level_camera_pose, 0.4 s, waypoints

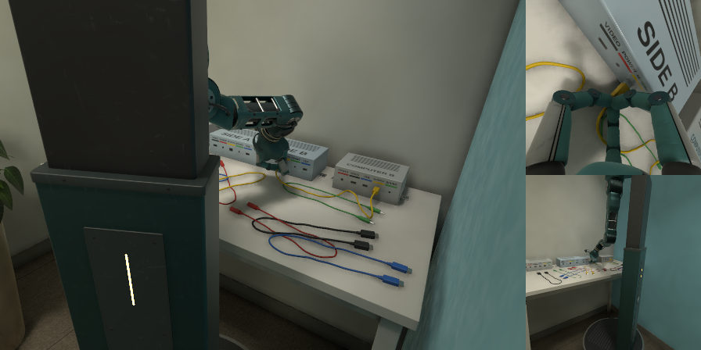R 75 419 941, 31 83 46, 95 -26 -17, 1, tips 0 -10 137, 5 3 134, -9 5 137. Base. Camera 454, 2 43 90, 100 -5 0
R519605485531583546595474483001t500500500i500500500m500500500 B500500500

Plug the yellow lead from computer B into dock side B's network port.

R519604486531583546595474483000t500514490i487493489m517490485
